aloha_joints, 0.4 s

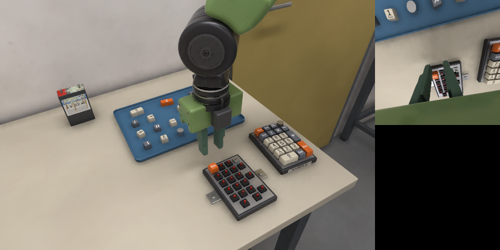R joints -4 31 117 0 33 49, 739 42 42, 0 0 -100, -71 -70 0, 26. Torso joints 551. Base. Camera 655 434 452, 24 -72 -65, -96 -28 -5
[-0.062, 0.543, 2.034, 0.001, 0.569, 0.853, 0.25, 0.551, 0.000, 0.000, 0.000]

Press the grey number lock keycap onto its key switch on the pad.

[0.059, 0.571, 1.969, -0.006, 0.601, 0.681, 0.25, 0.551, 0.000, 0.000, 0.000]
